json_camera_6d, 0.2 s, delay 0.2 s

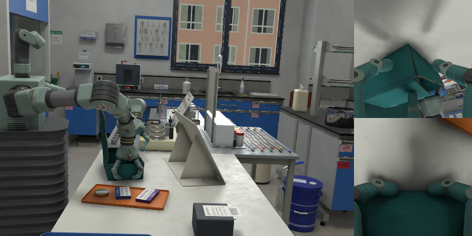R -218 260 1541, -4 99 12, -97 -7 22, 51, tips 0 -34 134, 29 17 135, -29 17 134. L -213 148 1763, -3 89 -46, 97 13 19, 71, tips 0 43 145, 37 -22 145, -38 -23 147. Base. Camera 1389, 5 -98 -17
{"right": {"position": [-0.218, 0.260, 1.541], "rotation": [-0.226, 0.111, -0.968, -0.973, -0.069, 0.220], "gripper": 0.051, "thumb": [0.000, -0.034, 0.134], "index": [0.029, 0.017, 0.135], "middle": [-0.029, 0.017, 0.134]}, "left": {"position": [-0.213, 0.148, 1.763], "rotation": [-0.223, 0.440, 0.870, 0.974, 0.128, 0.185], "gripper": 0.071, "thumb": [0.000, 0.043, 0.145], "index": [0.037, -0.022, 0.145], "middle": [-0.038, -0.023, 0.147]}, "base": [0.000, 0.000, 0.000]}

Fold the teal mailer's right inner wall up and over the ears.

{"right": {"position": [-0.220, 0.270, 1.541], "rotation": [-0.223, 0.086, -0.971, -0.974, -0.066, 0.218], "gripper": 0.063, "thumb": [0.000, -0.033, 0.133], "index": [0.029, 0.018, 0.135], "middle": [-0.045, 0.027, 0.142]}, "left": {"position": [-0.225, 0.157, 1.737], "rotation": [-0.238, 0.320, 0.917, 0.968, 0.160, 0.195], "gripper": 0.074, "thumb": [0.000, 0.042, 0.146], "index": [0.036, -0.021, 0.146], "middle": [-0.039, -0.022, 0.147]}, "base": [0.000, 0.000, 0.000]}
